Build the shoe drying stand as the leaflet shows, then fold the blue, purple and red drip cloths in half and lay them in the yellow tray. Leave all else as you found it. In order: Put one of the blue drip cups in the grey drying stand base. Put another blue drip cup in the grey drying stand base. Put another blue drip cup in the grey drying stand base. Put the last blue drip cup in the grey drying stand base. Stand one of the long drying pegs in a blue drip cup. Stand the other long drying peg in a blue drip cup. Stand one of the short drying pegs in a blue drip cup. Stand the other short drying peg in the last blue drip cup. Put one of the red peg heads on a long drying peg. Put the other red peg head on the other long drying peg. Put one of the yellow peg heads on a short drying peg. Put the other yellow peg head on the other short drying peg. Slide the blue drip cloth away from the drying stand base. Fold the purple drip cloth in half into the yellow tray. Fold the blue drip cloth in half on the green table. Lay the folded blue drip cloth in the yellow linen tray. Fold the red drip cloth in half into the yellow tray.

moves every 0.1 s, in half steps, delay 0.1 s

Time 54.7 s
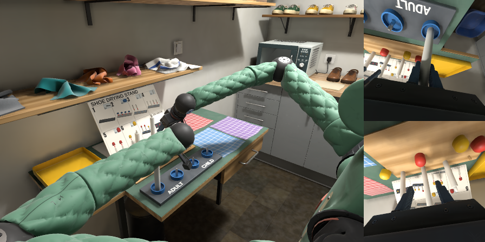C525 R480630505453577543433500426055e622561525 L476631435453577544432500426021e439581302

hold
hold
L503488499
L503478499
L503474499
L502476501
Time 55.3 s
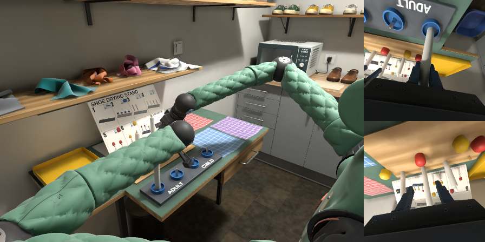C525 R480630505453577543433500426055e622561525 L476629435453577544432500426021e439580302

L502476501
L503474499
L503474499
L502478501
L502486501
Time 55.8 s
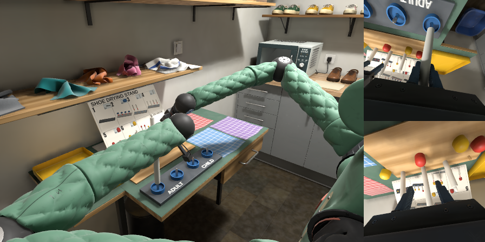C525 R480630505453577543433500426055e622561525 L476622435453577544432500426021e440577301

hold
hold
hold
L504500500e498502503
L504502500e500498507
L503504499e499506506
